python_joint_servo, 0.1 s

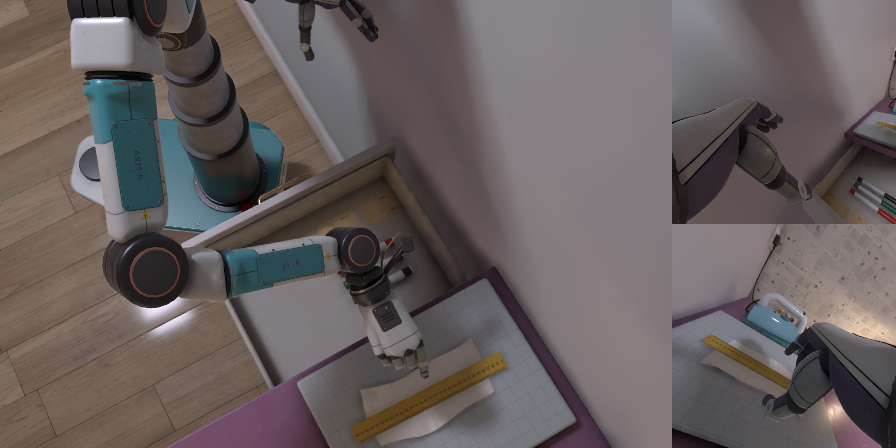R joints 13 64 -43 96 -5 -68 113, 472 -519 843, 30 -24 -92, 48 -80 36, 42, tips 15 5 121, 15 90 121, 6 36 86, -9 32 78, -18 32 70. L joints 2 30 -67 144 140 75 -90, 296 -33 976, 39 -51 -77, -92 -22 -32, 93, tips 15 10 122, 21 -103 119, 4 -105 123, -13 -106 119, -28 -102 98. Torso joints 485. Camera 371 -744 2108, -4 32 -95, 99 11 0
right.servo_j([0.230, 1.116, -0.744, 1.681, -0.093, -1.184, 1.970])
right.gripper.move(0.042)
right.move_thumb(0.015, 0.005, 0.121)
right.move_index(0.015, 0.090, 0.121)
right.move_middle(0.006, 0.036, 0.086)
right.move_ring(-0.009, 0.032, 0.078)
right.move_little(-0.018, 0.032, 0.070)
left.servo_j([0.030, 0.517, -1.166, 2.510, 2.448, 1.310, -1.574])
left.gripper.move(0.093)
left.move_thumb(0.015, 0.010, 0.122)
left.move_index(0.021, -0.103, 0.119)
left.move_middle(0.004, -0.105, 0.123)
left.move_ring(-0.013, -0.106, 0.119)
left.move_little(-0.028, -0.102, 0.098)
torso.move(0.485)

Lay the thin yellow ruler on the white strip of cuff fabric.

right.servo_j([0.210, 1.123, -0.742, 1.707, -0.129, -1.204, 2.004])
right.gripper.move(0.043)
right.move_middle(0.006, 0.036, 0.087)
right.move_ring(-0.009, 0.031, 0.078)
left.servo_j([0.029, 0.517, -1.167, 2.510, 2.447, 1.310, -1.574])
